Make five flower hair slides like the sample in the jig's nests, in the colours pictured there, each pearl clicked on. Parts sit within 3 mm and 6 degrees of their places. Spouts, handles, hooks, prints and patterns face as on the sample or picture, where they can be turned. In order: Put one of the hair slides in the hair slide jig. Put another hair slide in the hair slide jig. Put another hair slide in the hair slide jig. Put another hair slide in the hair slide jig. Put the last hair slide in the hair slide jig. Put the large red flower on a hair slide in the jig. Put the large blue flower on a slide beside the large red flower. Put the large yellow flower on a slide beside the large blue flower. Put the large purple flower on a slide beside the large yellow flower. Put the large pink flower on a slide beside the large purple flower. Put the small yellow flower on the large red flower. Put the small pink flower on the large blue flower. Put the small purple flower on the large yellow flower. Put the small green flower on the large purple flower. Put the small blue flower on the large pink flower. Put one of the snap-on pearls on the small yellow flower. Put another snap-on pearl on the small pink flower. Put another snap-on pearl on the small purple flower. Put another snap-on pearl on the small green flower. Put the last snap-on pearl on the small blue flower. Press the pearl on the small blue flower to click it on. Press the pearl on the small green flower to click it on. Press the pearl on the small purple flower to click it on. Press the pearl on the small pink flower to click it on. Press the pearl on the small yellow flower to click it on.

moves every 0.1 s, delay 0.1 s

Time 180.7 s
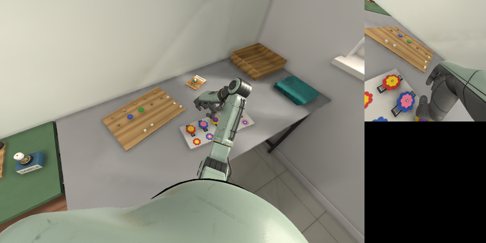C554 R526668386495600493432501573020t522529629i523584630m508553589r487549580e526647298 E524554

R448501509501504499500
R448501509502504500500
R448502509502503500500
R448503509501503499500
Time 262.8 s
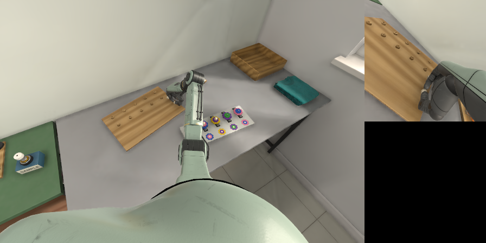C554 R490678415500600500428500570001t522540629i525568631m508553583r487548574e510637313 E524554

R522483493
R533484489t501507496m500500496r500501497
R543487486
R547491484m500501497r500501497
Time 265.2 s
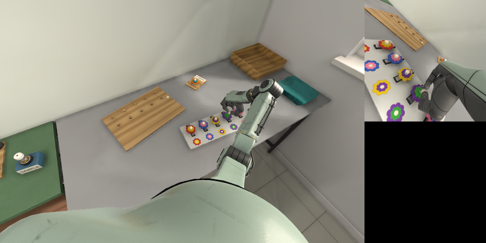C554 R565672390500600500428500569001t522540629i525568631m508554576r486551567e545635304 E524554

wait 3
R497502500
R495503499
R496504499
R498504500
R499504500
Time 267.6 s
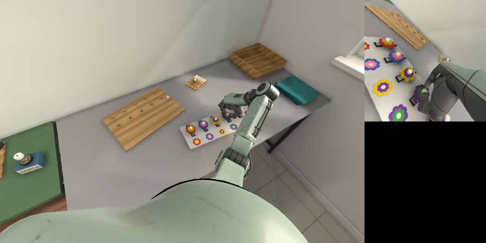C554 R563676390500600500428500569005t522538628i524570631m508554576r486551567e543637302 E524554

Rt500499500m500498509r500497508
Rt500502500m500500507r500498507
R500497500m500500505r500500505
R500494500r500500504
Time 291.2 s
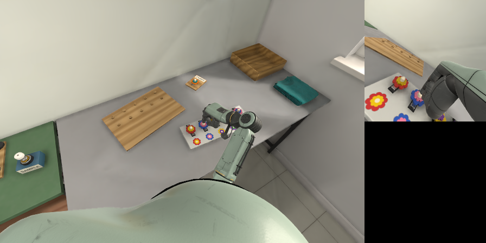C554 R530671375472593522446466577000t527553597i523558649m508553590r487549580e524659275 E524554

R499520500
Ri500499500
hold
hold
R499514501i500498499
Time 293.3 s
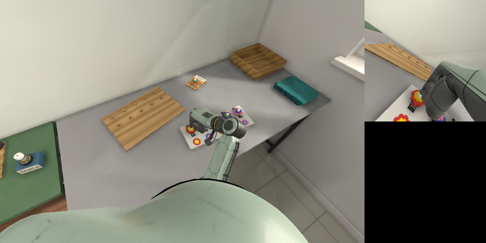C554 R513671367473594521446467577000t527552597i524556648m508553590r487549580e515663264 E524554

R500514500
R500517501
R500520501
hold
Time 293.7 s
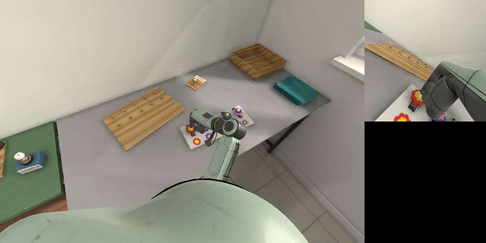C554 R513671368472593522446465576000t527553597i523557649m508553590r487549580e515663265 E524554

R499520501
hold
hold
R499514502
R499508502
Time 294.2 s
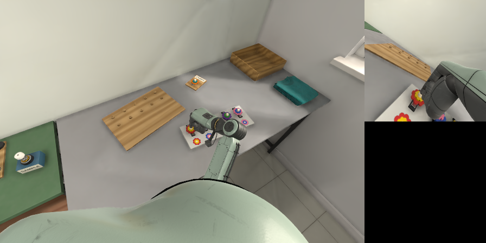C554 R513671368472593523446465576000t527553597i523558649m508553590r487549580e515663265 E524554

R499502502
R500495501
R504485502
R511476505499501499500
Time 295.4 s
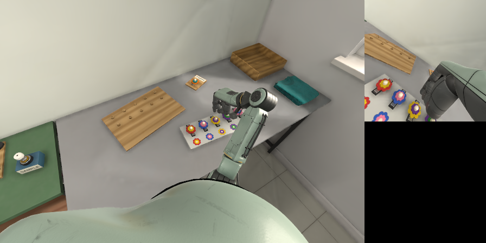C554 R544652379485598513451481585000t527553597i523557649m508553590r487549580e533651287 E524554

R544491519496505495500
R543491518496505495500
R543492518496504495500
R543493518496504495500
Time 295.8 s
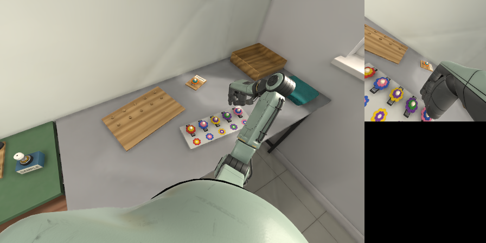C554 R564648387492599507456490589000t527553597i523557649m508553590r487549580e543641298 E524554

R538494517497504495500
R532496514498504495500
R524497510498503496500
R517498508
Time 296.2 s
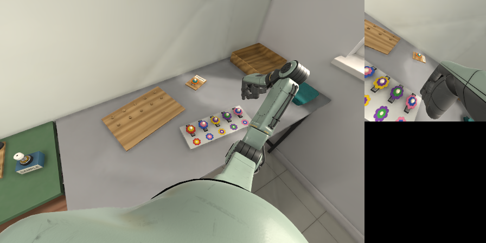C554 R580646393498600501460498592000t527553597i523557649m508553590r487549580e551630305 E524554

R511499506499501498500
R507500503
R503500502
hold
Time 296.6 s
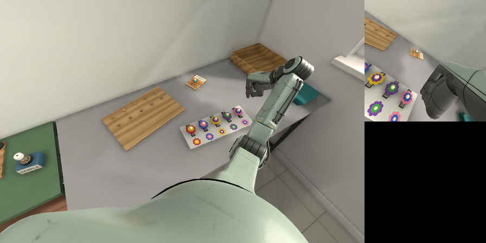C554 R585645395500600500461500592000t527553597i523557649m508553590r487549580e554625308 E524554

hold
hold
Rt500500502i499504501m500500501
Rt499498521i499521505m500501514r500499506
Rt496478545i500538505m498514538r499501528
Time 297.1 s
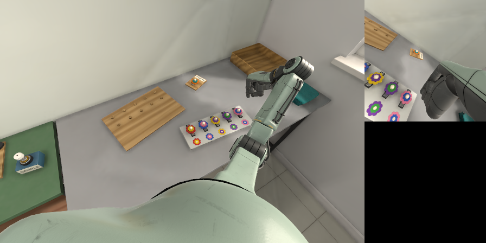C554 R585645396500600500461500592000t527553598i523560650m508552590r487549580e554625308 E524554

Rt494451547i501556499m497548554r497532558
Rt494440528i505542497m498563544r496565557
Rt497459508m500550519r499565533
Rt499479499i503516496m501526502r500541507
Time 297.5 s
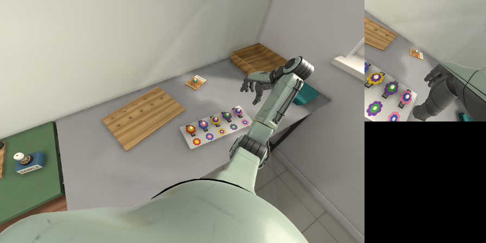C554 R585645396500600500461500592090t521500650i525613652m505605650r483593645e554625308 E524554

Rt499492498i501510497m500514499r501518498
Rr500512499
Rr500508499
hold
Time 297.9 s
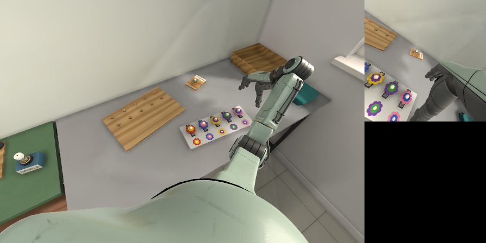C554 R585645396500600500461500592115t519488648i527622650m505625650r484624646e554625308 E524554

hold
hold
hold
hold
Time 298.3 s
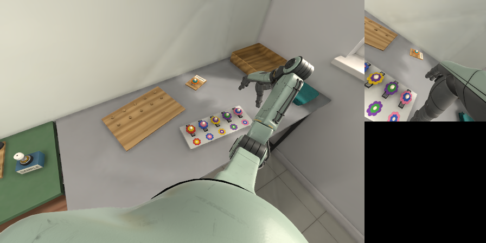C554 R585645396500600500461500592115t519487647i527622650m505626650r484626645e554625308 E524554

hold
hold
hold
hold
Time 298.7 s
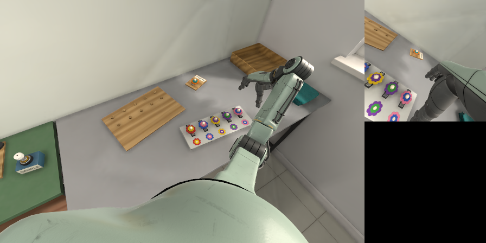C554 R585645396500600500461500592115t519487647i527622650m505626650r484626645e554625308 E524554

done
